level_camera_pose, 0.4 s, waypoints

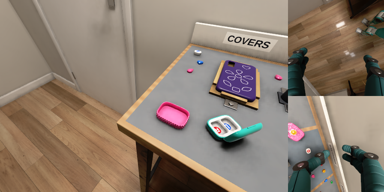R 498 39 227, 32 80 51, 58 -59 56, 28, tips 0 -23 145, 12 22 146, -12 22 146. L -391 -43 229, 0 100 1, 52 0 -86, 126, tips 0 75 145, 12 -74 147, -12 -74 147. Base. Head -6 45. Camera 194, 0 70 71, 100 0 0
R624510307532580551558441556028t500500500i500500500m500500500 L402489307500600501552500414126t500500500i500500500m500500500 B500500500 E500500

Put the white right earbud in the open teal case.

R625517306530583546586456524029 E501500
